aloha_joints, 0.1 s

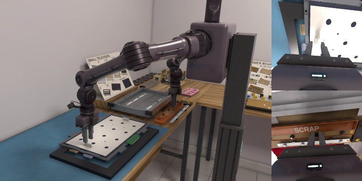R joints 74 64 -113 125 -62 -26 146, 293 -236 23, 0 0 -100, 0 -100 0, 14. L joints 82 69 -108 81 -64 1 103, 452 466 42, 0 -1 -100, 0 -100 1, 29. Torso joints 805. Base. Camera -223 1308 604, 44 -85 -29, -88 -47 3
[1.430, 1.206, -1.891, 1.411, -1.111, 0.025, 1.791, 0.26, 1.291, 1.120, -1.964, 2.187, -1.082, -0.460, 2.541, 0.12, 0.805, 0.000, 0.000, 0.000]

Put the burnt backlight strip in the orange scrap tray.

[1.430, 1.207, -1.891, 1.413, -1.111, 0.025, 1.791, 0.26, 1.286, 1.122, -1.966, 2.184, -1.075, -0.464, 2.535, 0.00, 0.805, 0.000, 0.000, 0.000]
